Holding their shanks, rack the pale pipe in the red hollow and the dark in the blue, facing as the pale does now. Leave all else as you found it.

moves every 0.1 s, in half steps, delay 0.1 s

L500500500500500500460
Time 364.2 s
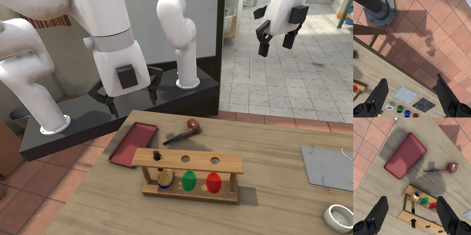C540 R463568341500600500592500539089e368491387 L568563393500600500592500540089e488488462

R484496501 L500500500500528500460
R463490503 L500500500500572500460
R436482503 L500500500500606500460
R418478504 L500500500500618500472
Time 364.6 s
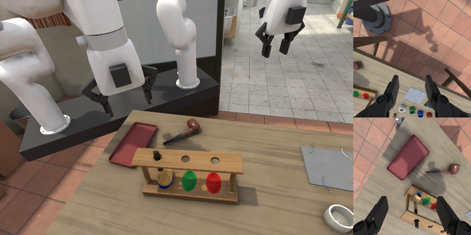C540 R459567341500600500592500540089e366490389 L568563393500600500599500511042e488488463

R412478502 L500500500500622500500
R426478503 L500500500500620500500
R449488505 L500500500500620500500
L500500500500618500500
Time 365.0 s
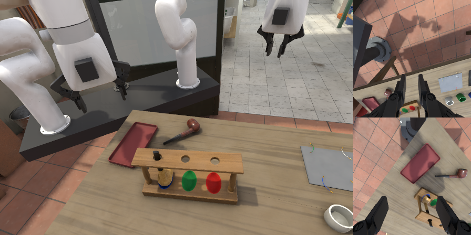C540 R443563342501600500592500539089e354487398 L568563393500600500575500434025e490487465

L500500500500618500500
R500500500 L500502500500620500500
L492504494497596498500
L477506483493558492500
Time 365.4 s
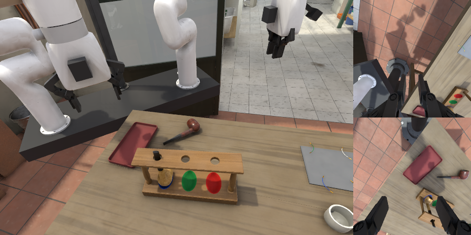C540 R442562342500600500592500539089e352487399 L568563393500600500505500400025e491487466

L460510470487532488500
L445512460482526484500e449510529
L438516457479528485500
L433516456477528483500
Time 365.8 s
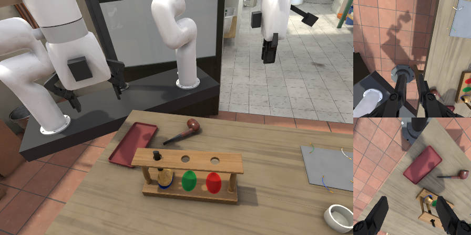C540 R442562342500600500592500539089e352487399 L560565387507599490479492402025e486488470

L433514456476528482500
L433514453477528481500
L434516454477530481500
L433514456476530482500
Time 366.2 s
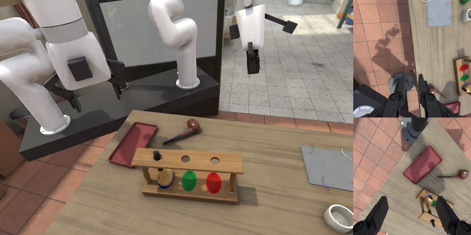C540 R442562342500600500592500539089e352487399 L547568378515595473459482411025e478491478

L433514456477530483500
L433514453477528483500
L431516455476528482500
L431514455476530482500
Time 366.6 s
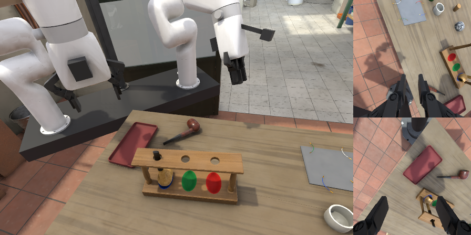C540 R442562342500600500592500539089e352487399 L534571369519588456440475424025e476493485

L433514456476530482500
L433516453477530483500
L431516455477530483500
L433516453477530483500
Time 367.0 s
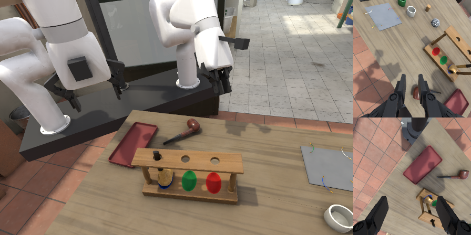C540 R442562342500600500592500539089e352487399 L520573360518577439423473442025e481492486

L433516453476530482500
L432516450476530482500
L432518450476530482500
L434518452477528483500
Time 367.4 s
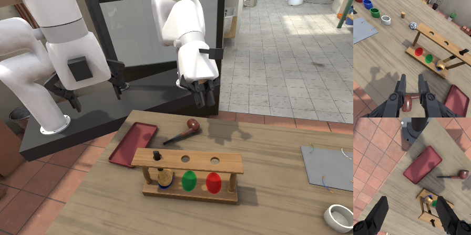C540 R442562342500600500592500539089e352487399 L507576351513565425410476463025e490488476

L435520450477530483500
L433520449477530483500
L436522448477530483500
L436522446476530482500
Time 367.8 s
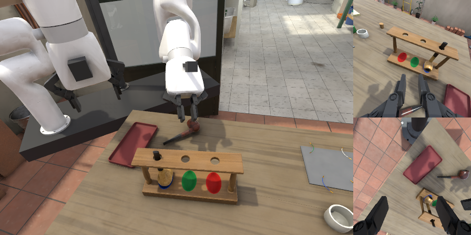C540 R442562342500600500592500539089e352487399 L495580341504553415403484485025e496488456

L440526443475530484500
L445528443476530485500
L457528446479526485500
L471526452482522487500
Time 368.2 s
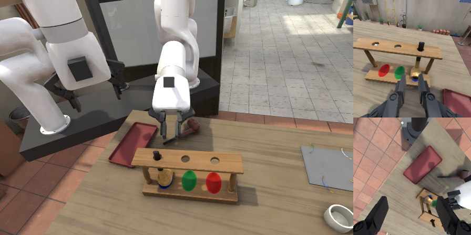C540 R442562342500600500592500539089e352487399 L483584331492539408400494506025e501495433

L484520468489516492500
L496510482
L499502494497502500500
hold
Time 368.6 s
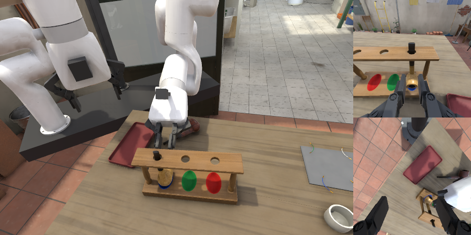C540 R442562342500600500592500539089e352487399 L480588325486534407401500515025e503502421

hold
L498510486
L496520472
L494526461
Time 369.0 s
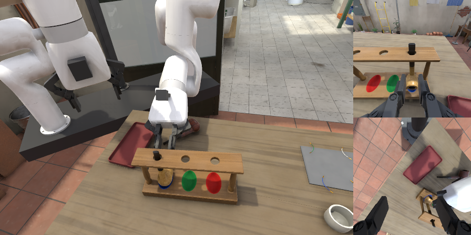C540 R442562342500600500592500539089e352487399 L480589324486533407401500515025e503503420

R500500500 L495522459
L495522459
L494520461497500500500
L495514466
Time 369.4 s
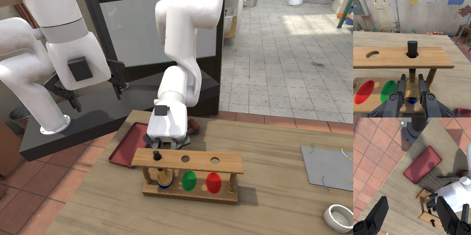C540 R442562342500600500592500539089e352487399 L479593316486533407401500515025e504508414

L496510475
L499504484
L497506490
hold
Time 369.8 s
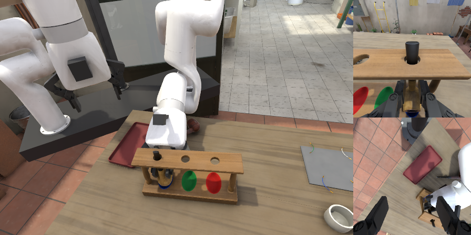C540 R442562342500600500592500539089e352487399 L478595311486532406401500515025e503512410

hold
hold
L500500500500500500475
hold
hold
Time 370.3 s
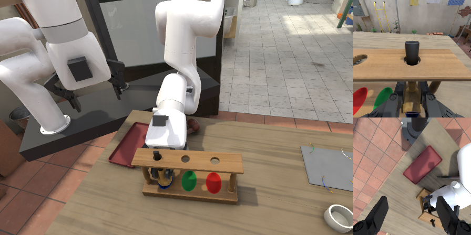C540 R442562342500600500592500539089e352487399 L478595311486532406401500515024e503513410

hold
hold
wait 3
L502496501503500500500
L502492504507500500500
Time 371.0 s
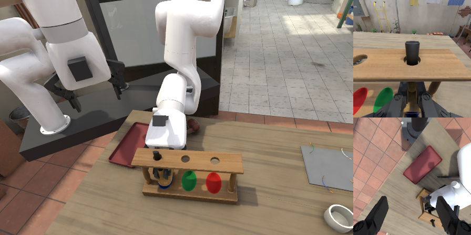C540 R442562342500600500592500539089e352487399 L478595311486532406401500515014e503513410

L502490507513500499500
L500490510521500498500
L501492513528500496500
L502494514534500495500
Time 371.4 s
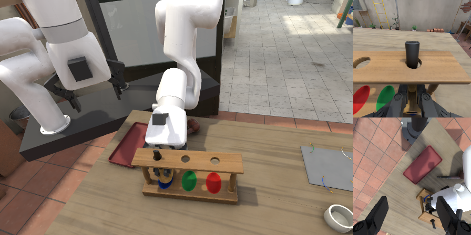C540 R442562342500600500592500539089e352487399 L478594312486540409401499515014e503508415

L503498517538500493500
L501498518539500494500
L503498520539500494500
L505502521538500493500
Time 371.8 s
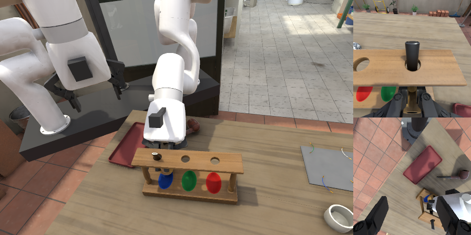C540 R442562342500600500592500539089e352487399 L479593315488560421401500515014e501498426

L503504522535500493500
L502508524531500495500
L505508521524498498500
L506514522520498497500
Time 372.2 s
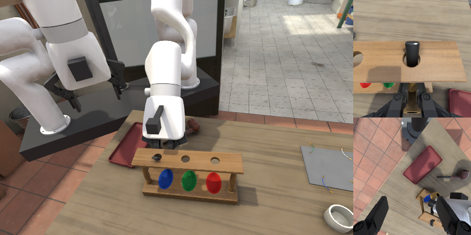C540 R442562342500600500592500539089e352487399 L479594319490577437401500515014e496494435

L503516520512500497500
L504518518508500499500
L504518518508500499500
L505516516
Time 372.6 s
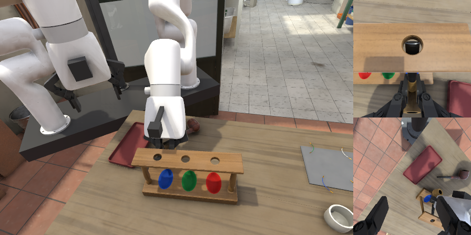C540 R442562342500600500592500539089e352487399 L480597323491583445401500515014e493493437

L515510511506500499500
L528508506
L551500495
L564498490
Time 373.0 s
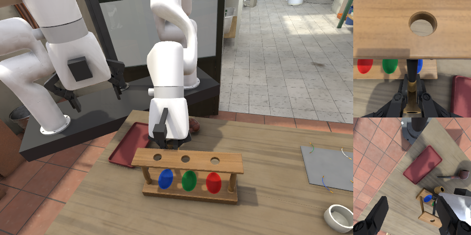C540 R442562342500600500592500539089e352487399 L483600325492585448401500514014e494493437

L584500487
L587500487
L587500487
L578498488
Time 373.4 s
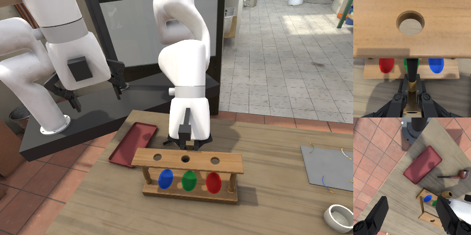C540 R442562342500600500592500539089e352487399 L497600323492585448401500515014e500493436

L560502492
L542500494
L520500497
hold
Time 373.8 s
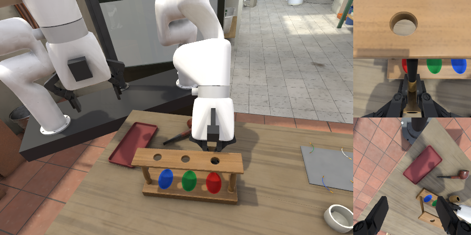C540 R442562342500600500592500539089e352487399 L510600321492585448401499515014e506494434

L501500498
hold
hold
hold
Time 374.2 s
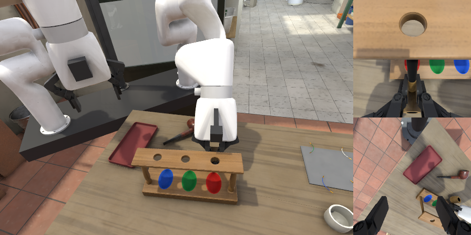C540 R442562342500600500592500539089e352487399 L511600321492585448401500515014e506494434

L498498499497502500500
L498498496496502499500
L499494492494500501500
L496488485493500502500
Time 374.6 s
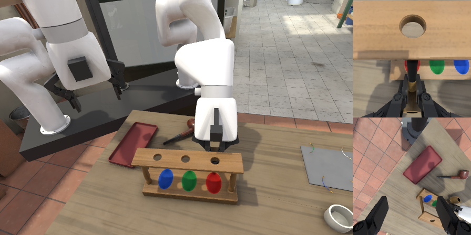C540 R442562342500600500592500539089e352487399 L511599320491584446401500515014e506494434

L499482482492500501500
L497484483493500500500
L496484482492500501500
L495482479486500502500
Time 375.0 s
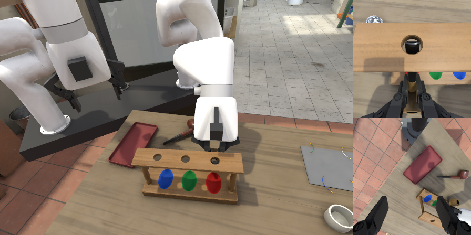C540 R442562342500600500592500539089e352487399 L510596317491581442401500515014e508495434

L495490479480500503500
L495496479478502503500
L495498479472502504500e633556481
L497492478466500505500e663588481
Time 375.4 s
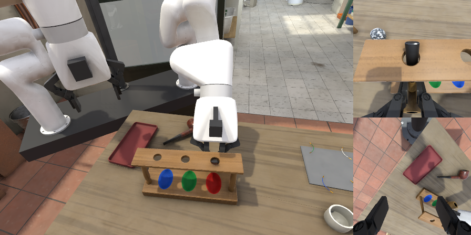C540 R442562342500600500592500539089e352487399 L510595313489573433401500516014e516497432

L498490479461500506500
L501488476458500506500
L498494479460500508500
L496498482460500508500
